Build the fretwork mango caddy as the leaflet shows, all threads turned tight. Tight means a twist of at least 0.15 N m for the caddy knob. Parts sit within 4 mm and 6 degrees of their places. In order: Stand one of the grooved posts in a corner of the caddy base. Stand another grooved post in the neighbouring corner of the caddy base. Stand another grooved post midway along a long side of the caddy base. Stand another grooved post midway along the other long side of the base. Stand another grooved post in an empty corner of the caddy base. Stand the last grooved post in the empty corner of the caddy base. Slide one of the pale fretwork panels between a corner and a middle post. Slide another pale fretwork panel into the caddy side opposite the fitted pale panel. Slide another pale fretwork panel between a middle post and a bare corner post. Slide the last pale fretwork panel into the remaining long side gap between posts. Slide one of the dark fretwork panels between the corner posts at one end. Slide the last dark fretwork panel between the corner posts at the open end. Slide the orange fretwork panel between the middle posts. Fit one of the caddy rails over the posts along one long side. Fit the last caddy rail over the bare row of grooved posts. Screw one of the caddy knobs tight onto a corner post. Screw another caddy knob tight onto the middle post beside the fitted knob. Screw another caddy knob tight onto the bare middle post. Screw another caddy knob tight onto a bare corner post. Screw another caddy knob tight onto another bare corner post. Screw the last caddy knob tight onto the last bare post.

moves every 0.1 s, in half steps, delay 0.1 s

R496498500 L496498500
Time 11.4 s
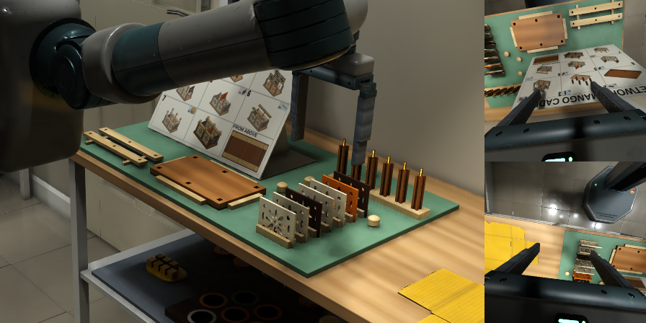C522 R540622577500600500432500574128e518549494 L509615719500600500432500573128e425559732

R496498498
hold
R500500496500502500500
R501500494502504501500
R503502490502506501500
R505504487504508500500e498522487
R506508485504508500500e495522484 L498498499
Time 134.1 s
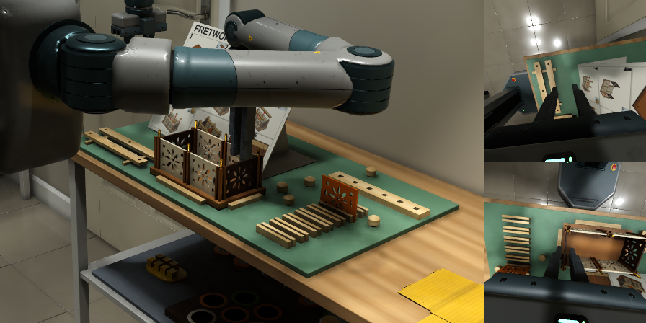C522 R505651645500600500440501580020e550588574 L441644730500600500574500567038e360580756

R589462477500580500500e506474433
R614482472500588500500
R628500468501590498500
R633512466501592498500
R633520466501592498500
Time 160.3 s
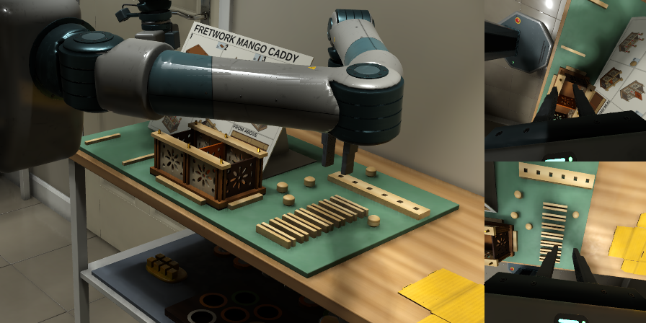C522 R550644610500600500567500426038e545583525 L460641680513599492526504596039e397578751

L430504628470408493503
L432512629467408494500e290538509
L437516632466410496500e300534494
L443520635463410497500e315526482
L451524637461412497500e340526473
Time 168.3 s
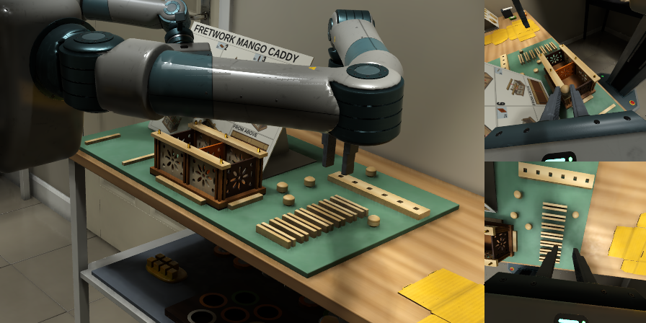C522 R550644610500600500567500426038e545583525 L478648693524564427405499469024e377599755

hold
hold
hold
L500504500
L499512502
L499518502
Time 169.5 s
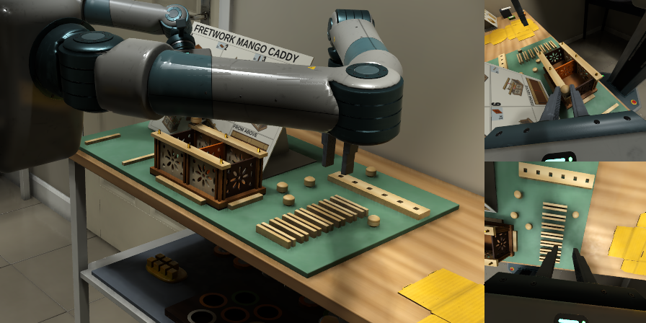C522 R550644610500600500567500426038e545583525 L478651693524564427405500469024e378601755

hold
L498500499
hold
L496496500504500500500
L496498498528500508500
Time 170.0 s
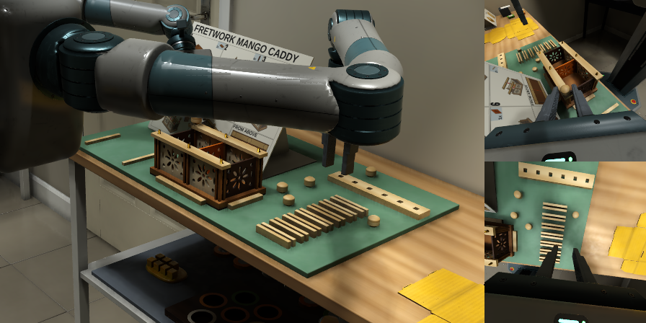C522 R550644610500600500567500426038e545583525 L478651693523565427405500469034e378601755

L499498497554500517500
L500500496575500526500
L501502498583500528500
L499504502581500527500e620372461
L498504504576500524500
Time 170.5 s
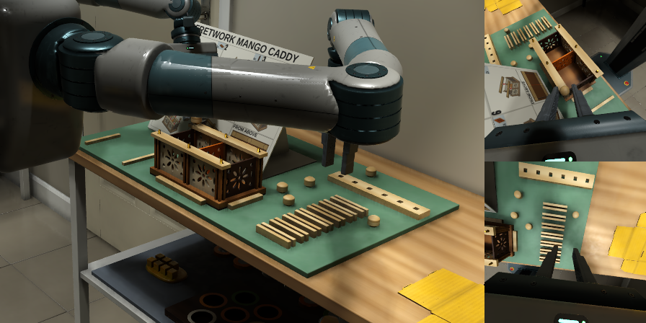C522 R550644610500600500567500426038e545583525 L478652692515587452405499469034e388585754

L497502505567500519500
L497502505555500515500
L497500505541500512500
L496500503528496508500
L496498503515476506500
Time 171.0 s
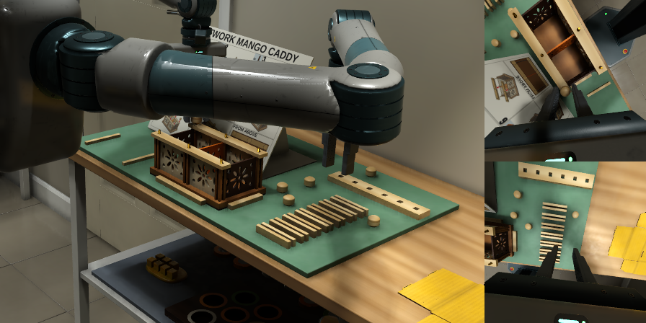C522 R550644610500600500567500426038e545583525 L478653692502600493405500469034e408567745

L497498501508456502467
L497498501502458501500e508490493
hold
L498500499500488500500
L498500499500504500500
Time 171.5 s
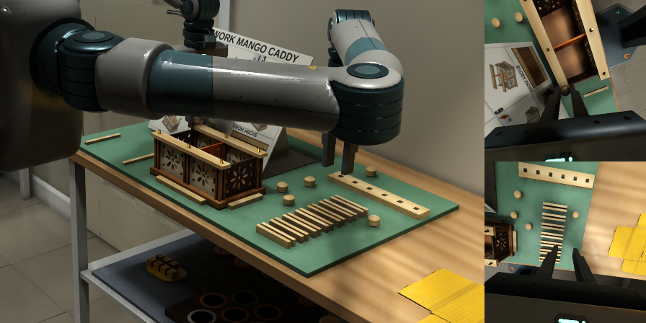C522 R550644610500600500567500426038e545583525 L478653693500600500413500451024e412564742

L498500499500544500500
L497500501500590500500
L496500500500626500500e496520507
L496500500500642500500
L497500501500650500500
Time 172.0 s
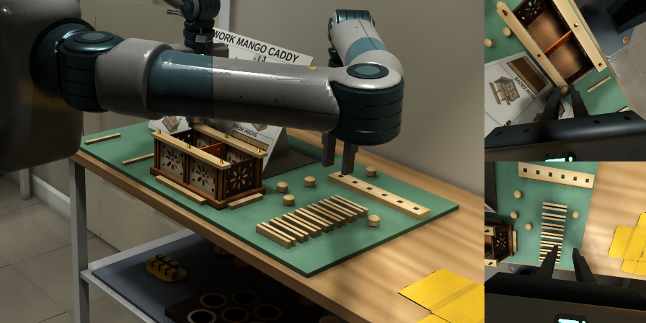C522 R550644610500600500567500426038e545583525 L478653693500600500401500484024e412565742

L498500499500652500500e500518504
L498500499500652500500
L498500499500652500500
L498500499500652500500e501514503
L497500501500654500500
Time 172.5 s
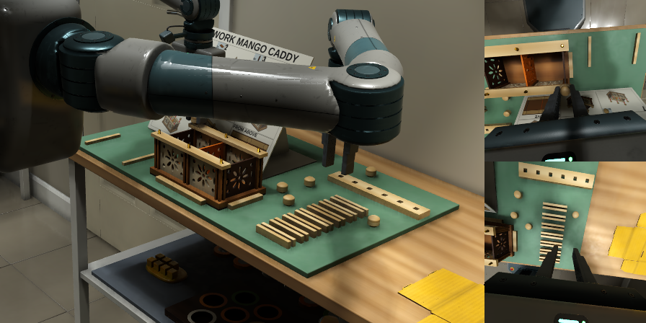C522 R550644610500600500567500426038e545583525 L478653693500600500442499582024e412569743

L497500501500654500500
L498500499500654500500e497518505
L498500499500652500500
L498500499500652500500e498512504
L497500501500652500500
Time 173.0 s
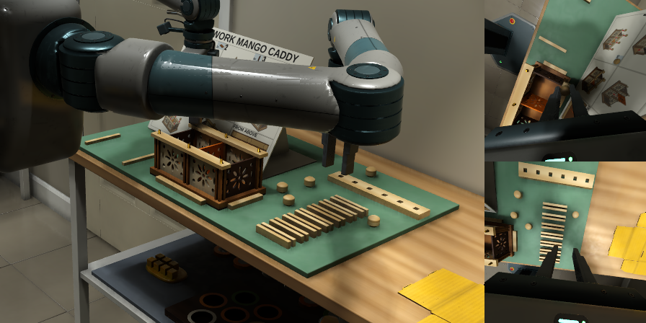C522 R550644610500600500567500426038e545583525 L478653693500600500540500591024e412572744

L497500501500654500500
L497500501500654500500e498514504
L498500499500654500500
L498500499500652500500e498512504
L498500499500652500500
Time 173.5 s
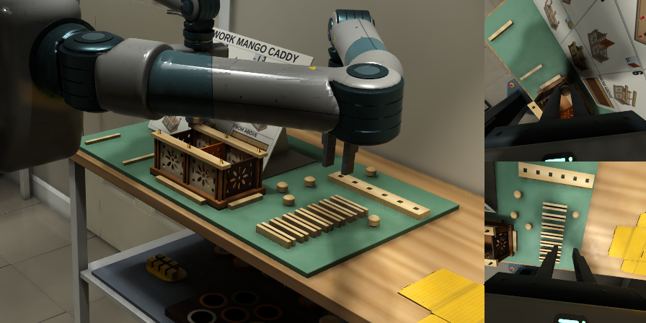C522 R550644610500600500567500426038e545583525 L478653693499600500599501512024e412574744

L497500501498652499500e499512502
L497500501498654499500
L497500501498654499500
L498500499499654497500e500508500
L498500499501652498500
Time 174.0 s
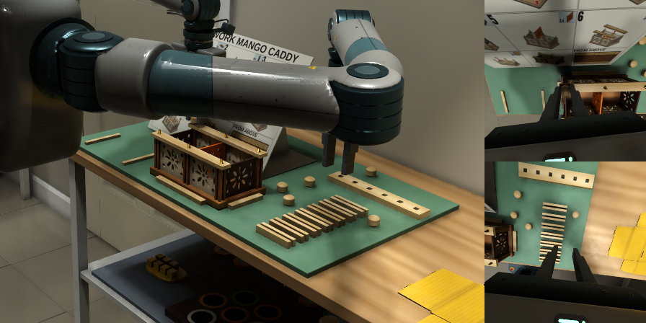C522 R550644610500600500567500426038e545583525 L478653693499600500561500421024e411576744

L498500499500652500500
L498500499500652500500
L497502501500646500500e499510502
L497502501498608499500
L497500501500564500500
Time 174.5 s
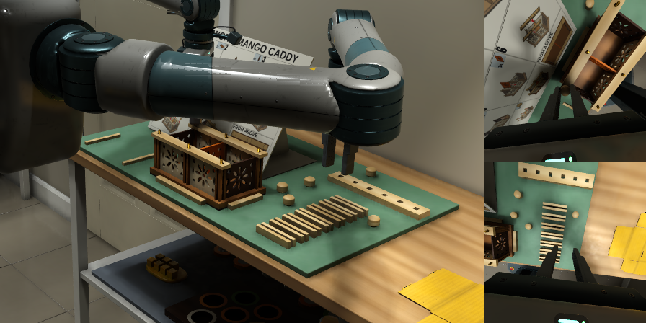C522 R550644610500600500567500426038e545583525 L478653693500600500466500406024e411577745

hold
hold
L497500501500502500500
hold
L497500501500498500510
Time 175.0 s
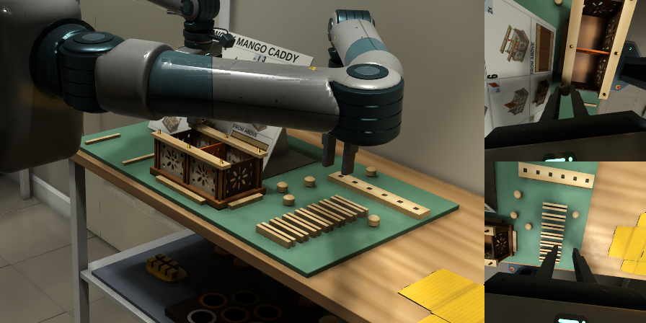C522 R550644610500600500567500426038e545583525 L478653693500600500449500414024e411577745

L497500501500500500507
hold
hold
L496498498501492498500
L496498498501452498500
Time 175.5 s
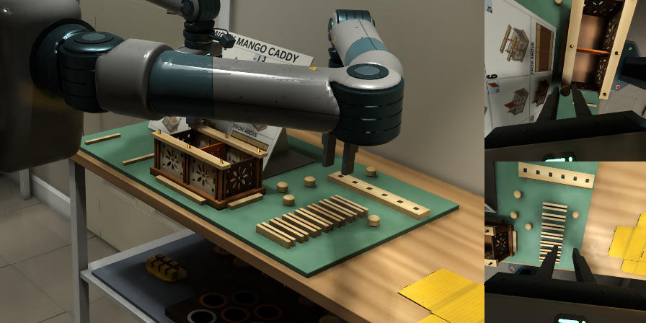C522 R550644610500600500567500426038e545583525 L478653693500600500449500414031e411577745

L496498498500408500500
L497498501498372499500e500498500
L497498501498354499500
L497498501500348500500
L497500501500346500500e504494497
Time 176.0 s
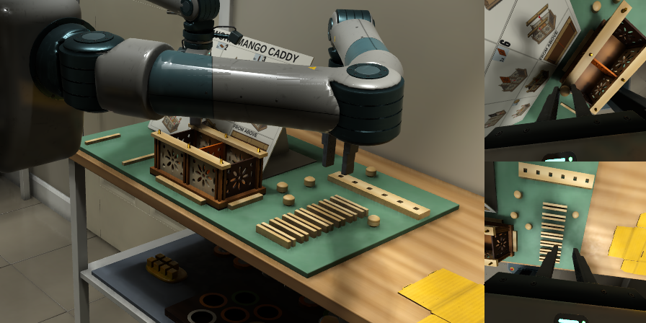C522 R550644610500600500567500426038e545583525 L478653693500600500514500401031e411577745

L498500499500346500500
L498498499500346500500e501488498
L496498500500344500500
L496498500500344500500
L497498501500344500500e501488498
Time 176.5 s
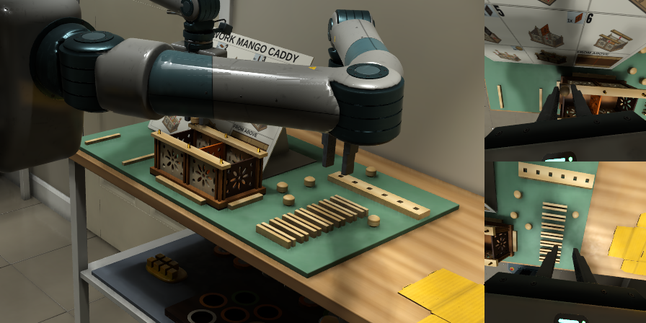C522 R550644610500600500567500426038e545583525 L478653693500600500588500452031e411575744

L497498501500346500500
L498498499500346500500
L498498499500346500500
L498498499500344500500e505488496
L497498501500344500500
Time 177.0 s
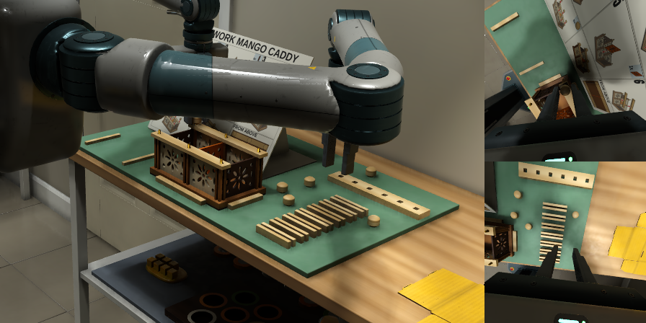C522 R550644610500600500567500426038e545583525 L478653693500600500585500552031e411573744

L497498501500344500500
L496498500500346500500
L496498500500346500500e505490496
L496498498500346500500
L498498499500344500500
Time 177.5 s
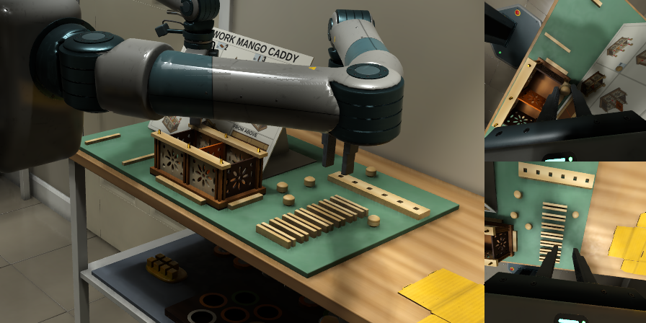C522 R550644610500600500567500426038e545583525 L478653693500600500497500600031e411571744

L498498499500344500500e502484496
L497498501500344500500
L497498501501344498500
L497498501501346498500e502486496
L498498499501346498500
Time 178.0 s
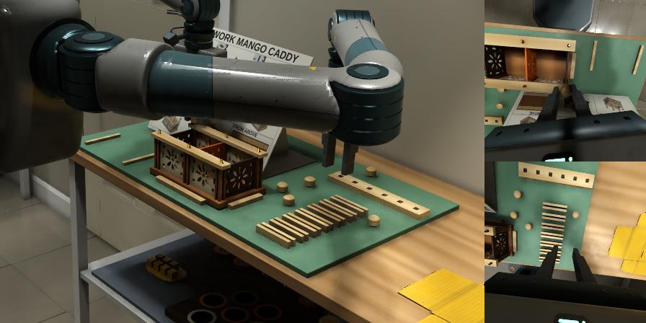C522 R550644610500600500567500426038e545583525 L478653693500600500412499547031e412568743

L498498499498346499500e503484495
L496498498498352499500
L496498500498390499500
hold
L497498501
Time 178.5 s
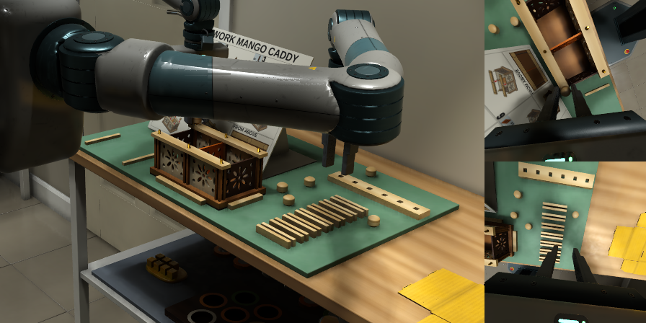C522 R550644610500600500567500426038e545583525 L478653693500600500412500453031e412565742

L497498501500490500469
hold
hold
hold
L497498501501508498500
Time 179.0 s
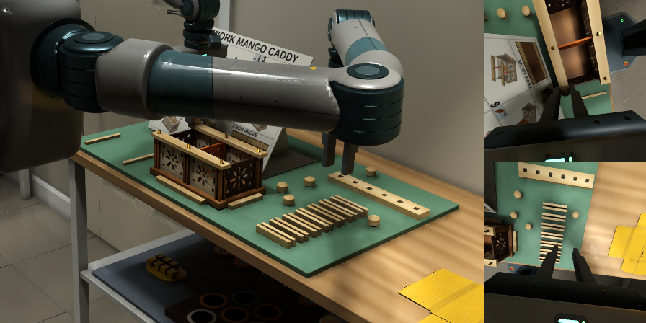C522 R550644610500600500567500426038e545583525 L478653693500600500418500442024e412564742

L497498501501548498500
L497498501500592500500
L497498501500628500500e504516502
L498498499500646500500
L498498499501652498500
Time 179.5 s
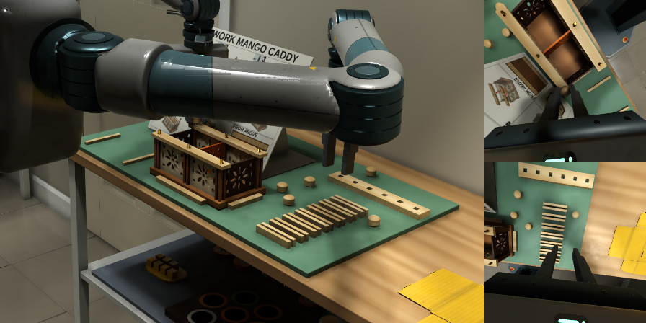C522 R550644610500600500567500426038e545583525 L478653693500600500401500486024e412566743

L498500499501654498500e501516503
L498500499501654498500
L498500499500654500500
L498500499500656500500e501516503
L498500499500656500500
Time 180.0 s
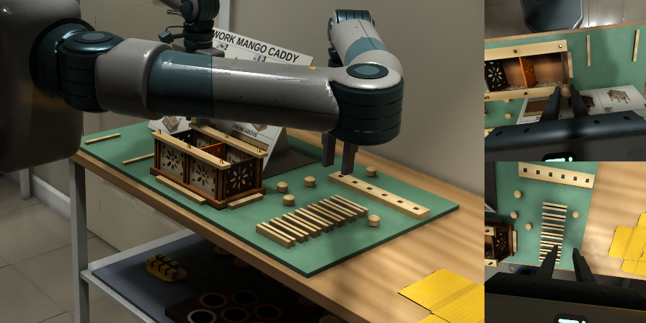C522 R550644610500600500567500426038e545583525 L478653693500600500437499578024e412569743

L498500499500656500500
L498500499498656499500e498516504
L498500499498654499500
L498500499498654499500
L498500499500654500500e498512504
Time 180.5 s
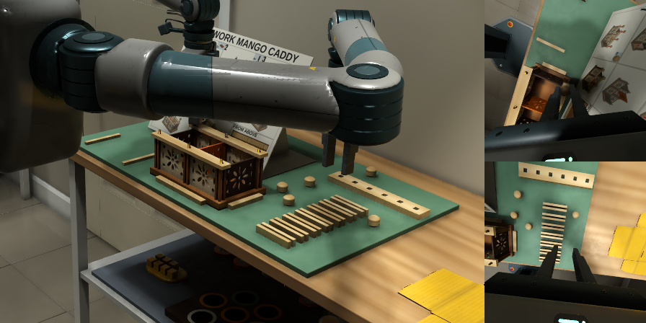C522 R550644610500600500567500426038e545583525 L478653693500600500536500593024e412571744

L496500500500656500500
L497500501500656500500
L497500501500656500500
L497500501500656500500e502512501
L497500501500656500500
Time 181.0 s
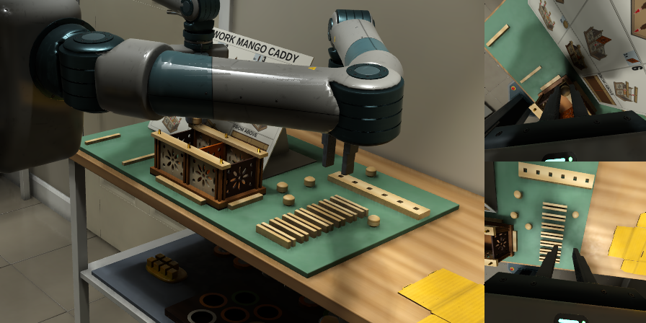C522 R550644610500600500567500426038e545583525 L478653693500600500599500515024e411574744

L498500499500654500500
L498500499500654500500e502512501
L498500499500654500500
L498500499498656499500
L497500501498656499500e500508500
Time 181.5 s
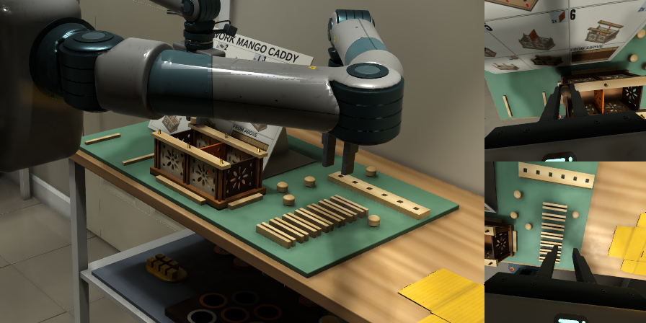C522 R550644610500600500567500426038e545583525 L478653693499600501563501422024e412576744

L497500501498656499500
L498500499498656499500
L498500499498648499500
L498500499500608500500
L496500498498564499500
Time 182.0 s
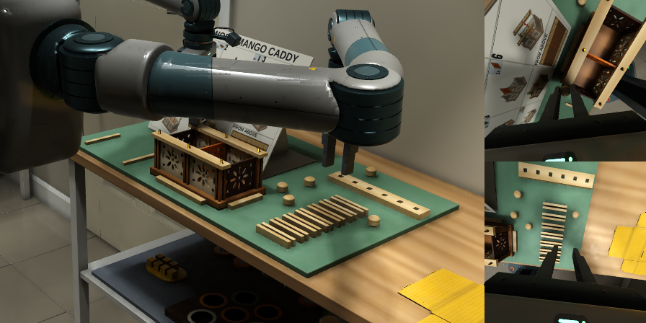C522 R550644610500600500567500426038e545583525 L478653693499600500466500406024e411578744

Le500498500
hold
hold
L497500501500500500500
hold
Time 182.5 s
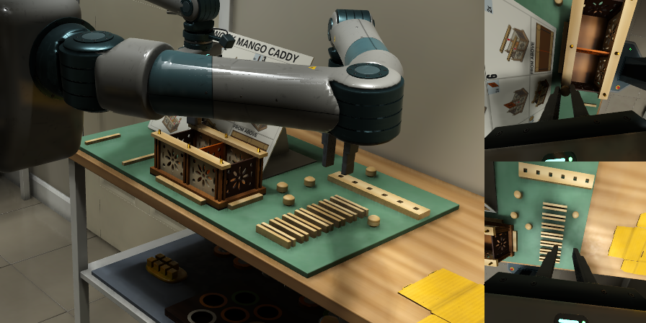C522 R550644610500600500567500426038e545583525 L478653693500600500449500414024e411577745

L497500501500500500510
L497500501500500500507
L498498499500492500500
L498498499500454500500
L496498498501408498500
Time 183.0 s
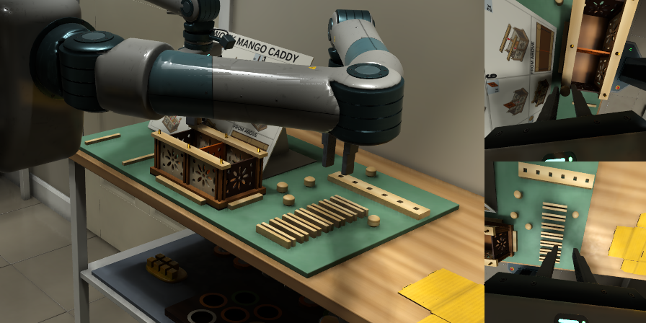C522 R550644610500600500567500426038e545583525 L478654693500600500451500413031e411577745

L496498500501372498500
L497498501501354498500e500496500
L497498501498348499500
L497498501498346499500e501490498
L497498501498346499500
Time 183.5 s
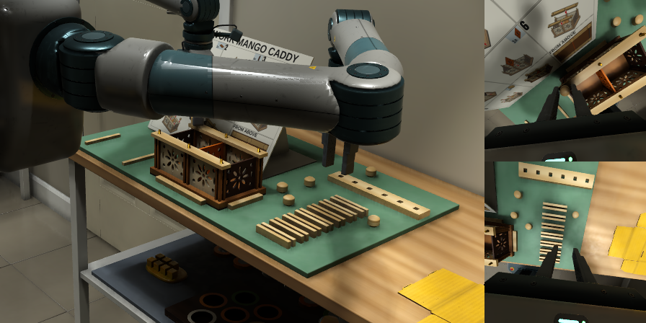C522 R550644610500600500567500426038e545583525 L478654693500600500543500410031e411577745

L497498501500346500500
L498498499500346500500e504492497
L498498499500344500500
L498498499500344500500
L496498500500344500500e501490498
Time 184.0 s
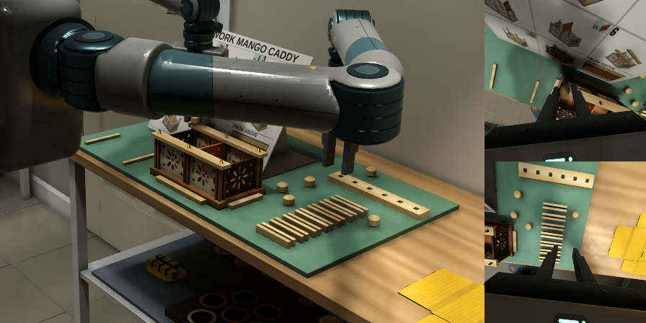C522 R550644610500600500567500426038e545583525 L478654693500600500598500482031e411575744

L496498500500346500500
L496498500500346500500
L498498499500346500500e505486496
L498498499500344500500
L498498499500344500500
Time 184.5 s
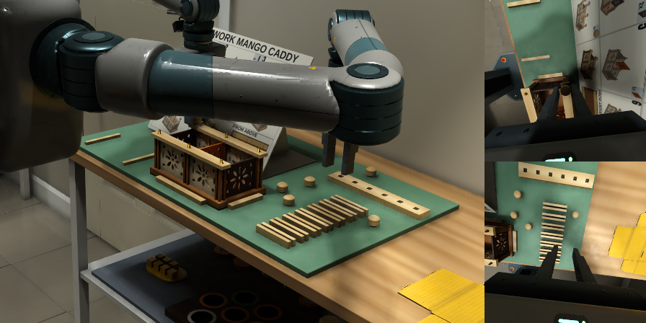C522 R550644610500600500567500426038e545583525 L478654693500600500565500576031e411573744

L497498501500344500500
L497498501500346500500e501490498
L497498501500346500500
L496498500500346500500
L496498498501344498500e502486496
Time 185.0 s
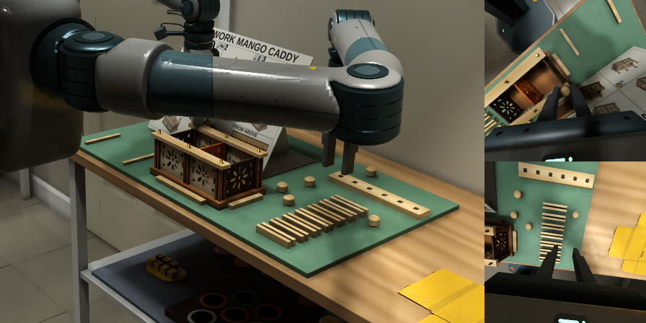C522 R550644610500600500567500426038e545583525 L478654693500600500467500594031e412571744

L498498499501344498500
L498498499501344498500e502484496
L497498501498346499500
L497498501498346499500e503482495
L497498501498346499500
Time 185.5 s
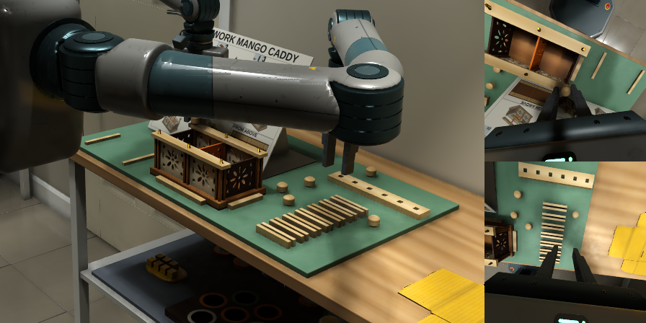C522 R550644610500600500567500426038e545583525 L478653693500600500402500518031e412568743

L497498501500352500500
L496498498500390500500
hold
hold
L497498501501492498469
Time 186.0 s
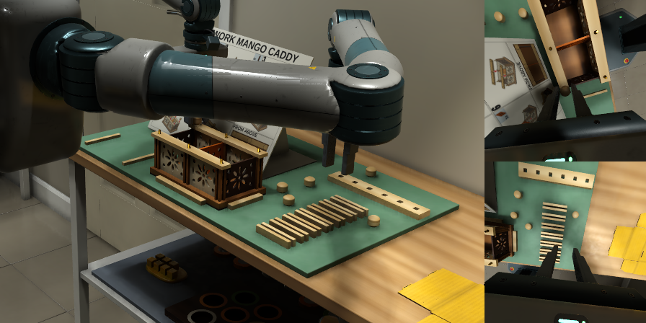C522 R550644610500600500567500426038e545583525 L478653693500600500417500444031e412565742

hold
hold
hold
L497498501500508500500
L497498501500546500500
L497498501500590500500e502508501
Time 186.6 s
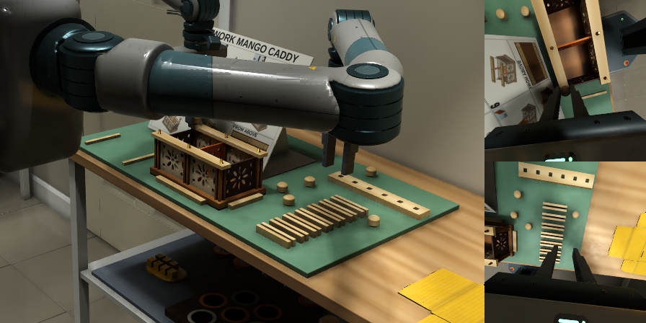C522 R550644610500600500567500426038e545583525 L478653693500600500417500445024e412565742

L497498501500626500500
L498498499501644498500
L498500499501652498500
L498500499501654498500e501518503
L498500499500656500500
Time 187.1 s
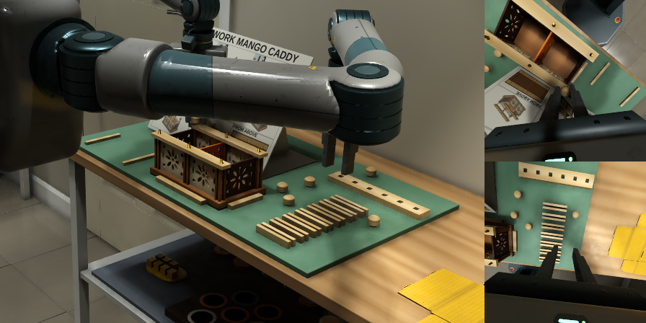C522 R550644610500600500567500426038e545583525 L478653693500600500404500527024e412568743

L498500499500656500500
L498500499500656500500e501516503
L498500499498656499500
L498500499498656499500
L498500499498654499500e498516504
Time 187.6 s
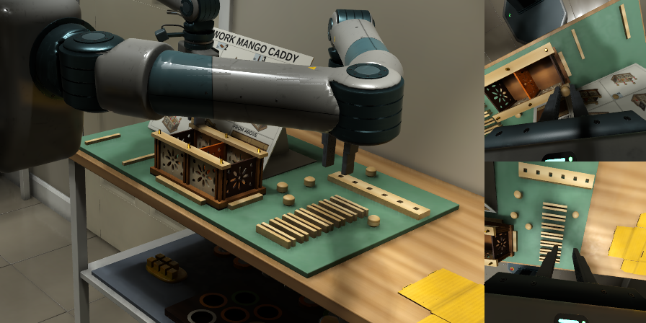C522 R550644610500600500567500426038e545583525 L478653693500600501475499597024e412571744

L498500499500654500500
L498500499500654500500
L498500499500656500500e502514501
L497500501500656500500
L497500501500656500500
